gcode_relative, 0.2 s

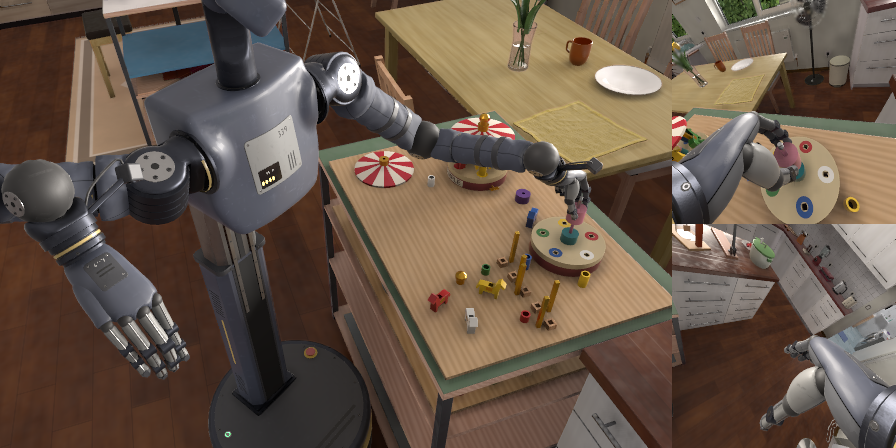R 304 -408 1329, 0 0 -100, 100 0 0, 96, tips 15 -12 123, 21 106 124, 4 106 125, -13 107 122, -28 104 102. L 551 542 1017, 35 3 -94, 6 -100 -1, 31, tips 15 -22 124, 24 -67 125, 6 -68 125, -10 -43 56, -22 -42 51. Base. Camera 796 -569 1903, -51 54 -67, 76 65 -5

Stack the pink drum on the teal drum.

T2 G91 G1 X0.2 Y0.1 Z-23.7 A0.0 B0.0 C0.0 S15.9
